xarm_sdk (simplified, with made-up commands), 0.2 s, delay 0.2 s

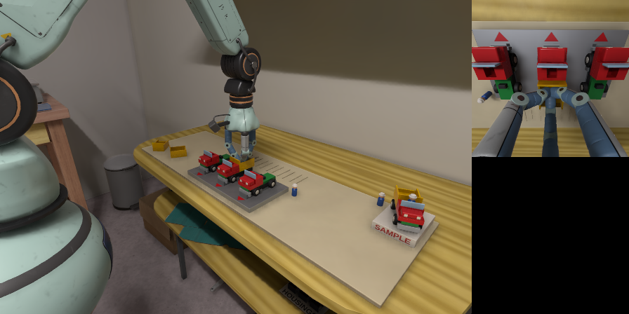R 454 -4 74, 1 1 -100, 50 87 1, 0, tips 0 -5 146, 5 3 146, -6 4 147. Base. Camera -1 -508 384, 59 69 -41, 75 -66 -2
arm.set_servo_cartesian([453.8, -3.7, 74.2, 179.5, 0.2, 150.2])
arm.set_gripper_position(0)
arm.move_thumb(0.0, -5.2, 146.4)
arm.move_index(5.1, 3.0, 146.2)
arm.move_middle(-6.0, 3.9, 146.6)
base.move(0.0, 0.0, 0.0)

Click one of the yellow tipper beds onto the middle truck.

arm.set_servo_cartesian([453.6, -3.9, 81.3, 179.8, 0.2, 150.1])
arm.set_gripper_position(94)
arm.move_thumb(0.0, 12.5, 136.5)
arm.move_index(-15.5, -9.1, 130.8)
arm.move_middle(15.0, -8.8, 131.2)
base.move(-0.1, 0.1, 0.0)
